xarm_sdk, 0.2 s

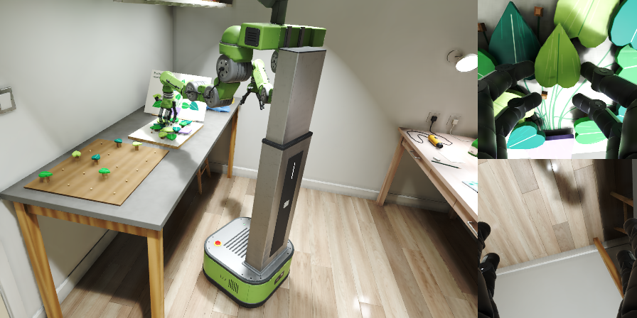R 410 -430 135, 0 1 -100, 97 24 0, 126, tips 18 -74 147, 18 74 147, -18 74 147, -18 -74 147. L 646 85 58, 2 0 -100, 26 -97 0, 42, tips 18 29 147, 18 -29 146, -18 -24 146, -18 24 145. Base. Camera -708 1168 714, 53 -72 -45, -77 -63 10
right.set_servo_cartesian([409.8, -430.3, 134.8, 179.9, -0.3, 103.6])
right.set_gripper_position(850)
right.move_thumb(18.4, -73.8, 146.7)
right.move_index(18.4, 73.7, 146.7)
right.move_middle(-18.4, 73.7, 146.7)
right.move_ring(-18.4, -73.7, 146.7)
left.set_servo_cartesian([645.9, 84.7, 57.8, 179.8, -1.1, 14.9])
left.set_gripper_position(285)
left.move_thumb(18.4, 28.9, 146.5)
left.move_index(18.4, -29.3, 146.4)
left.move_middle(-18.4, -24.0, 145.5)
left.move_ring(-18.4, 24.3, 145.5)
base.move(0.0, 0.0, 0.0)

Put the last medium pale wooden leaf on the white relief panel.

right.set_servo_cartesian([410.0, -430.4, 134.7, 179.9, -0.2, 103.7])
left.set_servo_cartesian([645.9, 84.4, 52.0, 179.7, -1.1, 15.0])
left.set_gripper_position(184)
left.move_thumb(18.4, 25.1, 145.6)
left.move_index(18.4, -23.0, 145.5)
left.move_middle(-18.4, -23.9, 145.1)
left.move_ring(-18.4, 24.4, 145.0)
base.move(-0.1, 0.0, 0.0)
